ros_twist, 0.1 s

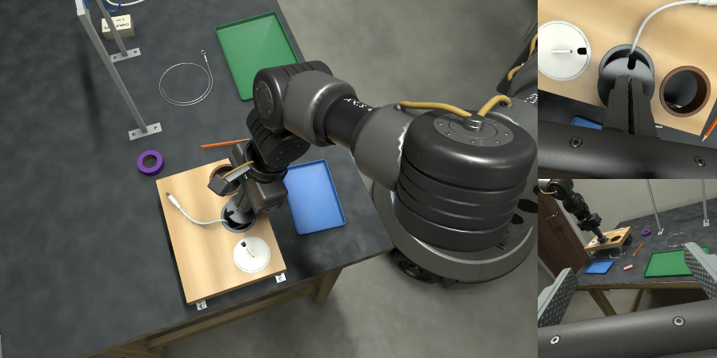R 423 -97 292, 28 96 -7, 95 -28 -14, 110. L 410 608 119, 18 28 -94, 85 -53 0, 2. Camera 203 814 843, 25 -34 -91, -84 -54 -2

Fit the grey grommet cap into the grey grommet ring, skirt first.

right_twist: {linear: {x: 0.000, y: 0.000, z: 0.000}, angular: {x: 0.00, y: 0.00, z: 0.00}}
right_gripper: {position: 0.110}
left_twist: {linear: {x: 0.015, y: 0.027, z: -0.034}, angular: {x: 0.00, y: 0.00, z: 0.00}}
left_gripper: {position: 0.000}
